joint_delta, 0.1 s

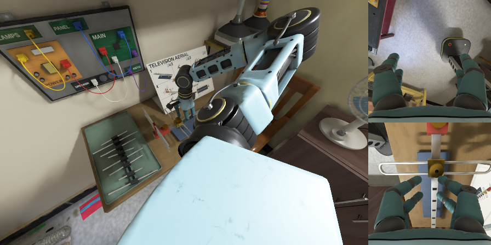R joints 47 121 -75 130 93 -59 41, 252 -461 920, 0 1 -100, 86 -51 0, 29, tips 19 -22 131, 19 23 131, -19 22 131, -19 -22 131. L joints -67 77 94 122 100 -115 111, 304 440 1111, 0 0 -100, 0 -100 0, 112, tips 19 66 131, 19 -66 131, -19 -66 131, -19 66 131. Torso joints 722. Base. Head -66 52. Camera 82 -68 1415, 25 -56 -79, -91 -41 0

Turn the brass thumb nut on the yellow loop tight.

R496450527434513468482497t499501500i500498500m500501500r500500500 L500502500498500501500500
